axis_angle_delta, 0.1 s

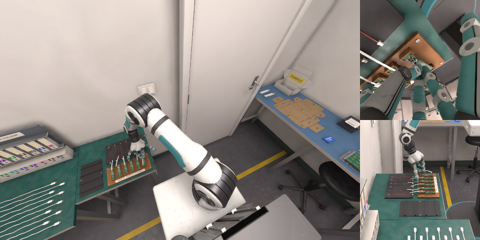R 462 259 850, -45 1 -89, -89 7 45, 0, tips 0 -6 148, 97 -32 141, 7 3 150, -5 3 150, -101 -32 139. Base. Camera 13 158 1731, 58 -26 -77, -40 -92 0

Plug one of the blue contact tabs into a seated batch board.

position: 0.1 0.1 -0.1; rotation: 0.26 -0.23 0.94 4.3; thumb: 0.0 0.8 -0.5; index: 0.0 0.0 -0.1; middle: -0.8 -0.6 -0.4; ring: 0.7 -0.5 -0.4; little: 0.0 0.0 0.0
base: 0.0 0.0 0.0
